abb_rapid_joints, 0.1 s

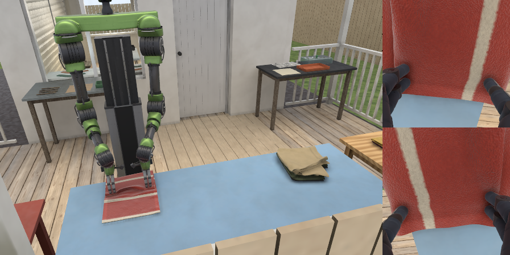R joints -18 -2 75 11 -109 18, 344 -117 825, 4 0 -100, 100 0 4, 117, tips 0 -68 145, 12 66 146, -12 66 146. L joints -22 0 73 14 -108 22, 347 90 824, 3 0 -100, -100 0 -3, 113, tips 0 67 145, 12 -63 147, -12 -63 147. Torso joints 820. Base. Camera 1739 72 1857, -87 19 -45, 23 97 -4
T_ROB_R: MoveAbsJ [-17.7,-2.1,75.3,11.4,-109.2,18.0], vmax, fine, tool0;
T_ROB_R: g_MoveTo 116.5;
T_ROB_R: Set_thumb [0.0,-67.7,144.8];
T_ROB_R: Set_index [11.5,65.6,146.2];
T_ROB_R: Set_middle [-11.5,66.3,146.3];
T_ROB_L: MoveAbsJ [-21.6,0.1,72.8,14.1,-108.3,22.0], vmax, fine, tool0;
T_ROB_L: g_MoveTo 112.5;
T_ROB_L: Set_thumb [0.0,66.8,145.5];
T_ROB_L: Set_index [11.5,-63.0,147.0];
T_ROB_L: Set_middle [-11.5,-62.7,147.1];
Set_torso [820.0];
Set_base [0.0,0.0,0.0];

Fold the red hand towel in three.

T_ROB_R: MoveAbsJ [-17.5,-1.5,74.6,11.3,-109.1,17.8], vmax, fine, tool0;
T_ROB_R: g_MoveTo 125.3;
T_ROB_R: Set_thumb [0.0,-71.4,144.8];
T_ROB_R: Set_index [11.5,72.5,145.3];
T_ROB_R: Set_middle [-11.5,71.9,145.3];
T_ROB_L: MoveAbsJ [-21.3,0.6,72.2,13.9,-108.3,21.7], vmax, fine, tool0;
T_ROB_L: g_MoveTo 123.6;
T_ROB_L: Set_thumb [0.0,71.4,145.0];
T_ROB_L: Set_index [11.5,-70.8,145.4];
T_ROB_L: Set_middle [-11.5,-70.3,145.6];
